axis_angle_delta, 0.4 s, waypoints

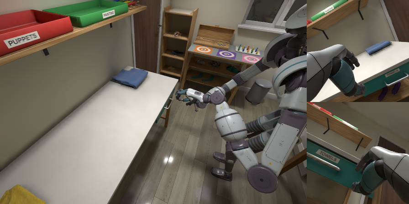R 689 -125 712, 95 10 -29, 29 -2 96, 38, tips 21 29 153, 30 87 155, 5 88 155. L 588 174 943, 49 -12 -86, -87 1 -50, 64, tips 21 -16 153, 30 -100 155, 6 -100 155. Base. Camera 496 993 1649, 27 -68 -68, -91 -41 4

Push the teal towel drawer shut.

right position: -4.1 -0.2 2.0; rotation: -0.05 1.00 0.08 3.9; gripper: 4.5; thumb: 0.0 -0.4 0.0; index: 0.0 0.4 0.0; middle: 0.0 0.4 0.0
left position: -0.1 0.0 0.0; rotation: -0.06 0.98 0.18 0.8; gripper: 7.1; thumb: 0.0 0.5 0.0; index: 0.0 -0.4 0.0; middle: 0.0 -0.3 0.0
base: 0.0 0.0 0.0
